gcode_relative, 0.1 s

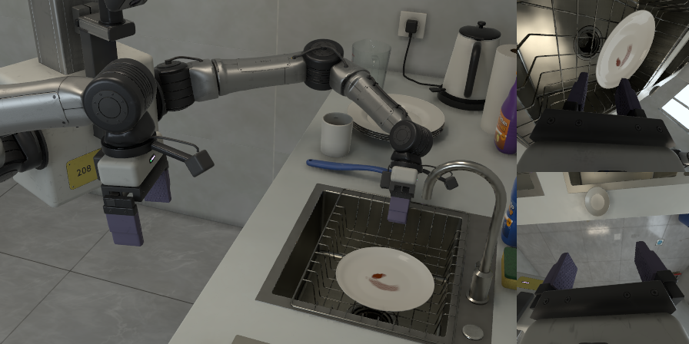R 571 -260 1124, 8 4 -100, 50 -87 1, 94. L 622 361 828, 26 -54 -80, 34 -72 60, 46. Base. Camera 1159 -672 1616, -58 63 -52, 73 68 1

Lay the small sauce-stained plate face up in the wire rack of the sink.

T2 G91 G1 X-3.4 Y7.2 Z16.6 A0.0 B0.0 C0.0 S78.5
